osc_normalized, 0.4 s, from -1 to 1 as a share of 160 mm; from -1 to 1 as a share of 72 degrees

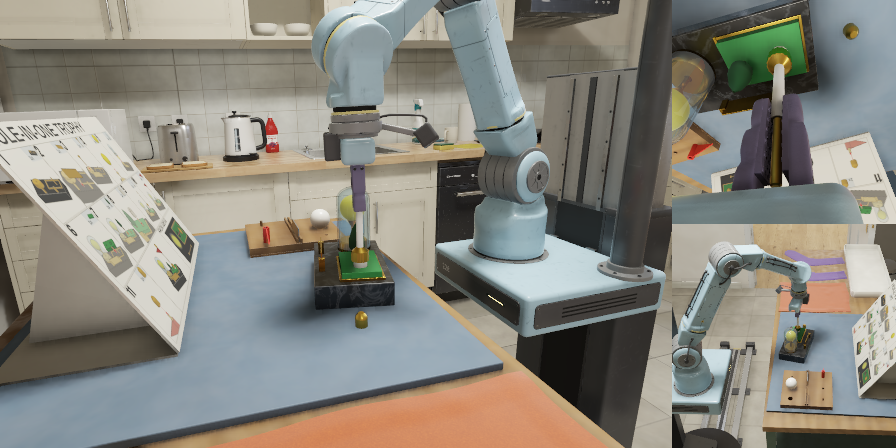R 486 224 152, -2 2 -100, 25 97 1, 8. Base. Camera 669 757 279, -26 -93 -27, -96 28 -4

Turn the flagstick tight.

[0.014, -0.005, 0.000, -0.009, 0.014, -0.391, 1.00, 0.000, 0.000, 0.000]
